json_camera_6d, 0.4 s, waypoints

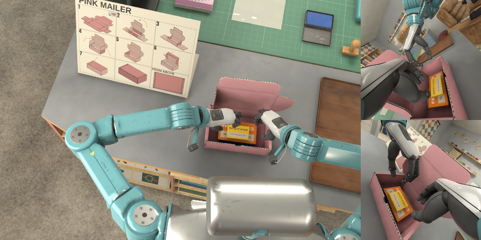R 261 29 1248, -14 25 96, -35 -92 19, 30, tips 15 24 124, 21 69 125, 4 70 125. L 151 19 1255, 24 25 94, -93 33 15, 30, tips 15 -24 124, 21 -69 125, 4 -70 125. Base. Camera 1283, 1 -38 -93
{"right": {"position": [0.261, 0.029, 1.248], "rotation": [-0.924, 0.311, -0.222, -0.354, -0.916, 0.188], "gripper": 0.030, "thumb": [0.015, 0.024, 0.124], "index": [0.021, 0.069, 0.125], "middle": [0.004, 0.070, 0.125]}, "left": {"position": [0.151, 0.019, 1.255], "rotation": [0.272, 0.909, -0.317, -0.931, 0.332, 0.151], "gripper": 0.030, "thumb": [0.015, -0.024, 0.124], "index": [0.021, -0.069, 0.125], "middle": [0.004, -0.070, 0.125]}, "base": [0.000, 0.000, 0.000]}

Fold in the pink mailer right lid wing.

{"right": {"position": [0.318, 0.031, 1.237], "rotation": [-0.778, 0.506, -0.372, -0.551, -0.835, 0.017], "gripper": 0.030, "thumb": [0.015, 0.025, 0.124], "index": [0.021, 0.069, 0.125], "middle": [0.004, 0.069, 0.126]}, "left": {"position": [0.189, 0.026, 1.292], "rotation": [0.414, 0.848, -0.331, -0.910, 0.400, -0.113], "gripper": 0.030, "thumb": [0.016, -0.024, 0.124], "index": [0.021, -0.070, 0.125], "middle": [0.004, -0.070, 0.125]}, "base": [0.000, 0.000, 0.000]}
